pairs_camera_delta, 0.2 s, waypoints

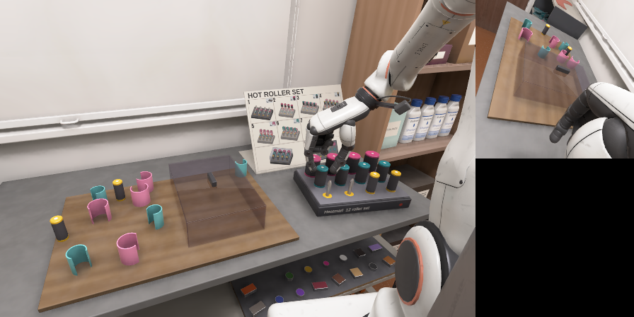R 237 21 782, -1 88 47, -99 -7 11, 18, tips 21 39 177, 21 95 179, 9 62 104, -14 58 93, -31 56 84. Base. Camera 540, 2 -88 -47

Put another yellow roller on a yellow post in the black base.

position x=-69 y=+5 z=-14 rotation rx=+0.2 ry=-0.4 rz=+0.7 grip=-1 thumb thumb_x=+0 thumb_y=+0 thumb_z=+0 index index_x=+0 index_y=-1 index_z=+0 middle middle_x=+0 middle_y=+0 middle_z=+1 ring ring_x=+0 ring_y=-1 ring_z=+0 little little_x=+1 little_y=-1 little_z=+1 | base forward=+0 left=+0 turn_left=+0.0
